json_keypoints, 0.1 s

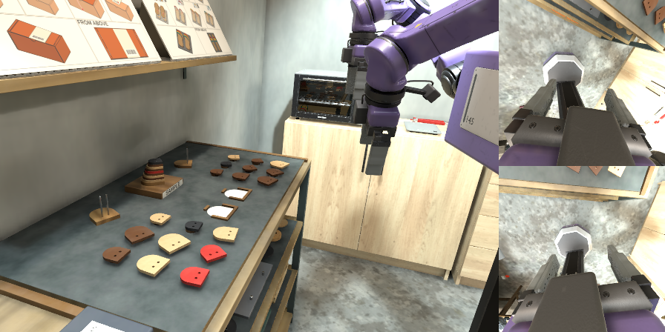R 386 -178 309, 0 0 -100, 0 -100 0, 94. L 399 98 225, -6 -32 -95, -6 -94 32, 94. Base. Camera 610 791 443, 5 -93 -36, -100 -7 4
{"right": {"points": [385.4, -177.9, 428.6, 385.4, -120.7, 308.7, 385.6, -234.7, 308.6]}, "left": {"points": [406.1, 135.8, 338.7, 395.7, 43.7, 243.6, 402.1, 151.4, 206.8]}, "base": [0.0, 0.0, 0.000]}

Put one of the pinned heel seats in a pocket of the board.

{"right": {"points": [385.2, -177.9, 428.9, 385.3, -120.8, 308.9, 385.5, -234.8, 308.9]}, "left": {"points": [416.6, 162.0, 335.3, 412.8, 95.3, 220.4, 415.2, 208.9, 211.0]}}
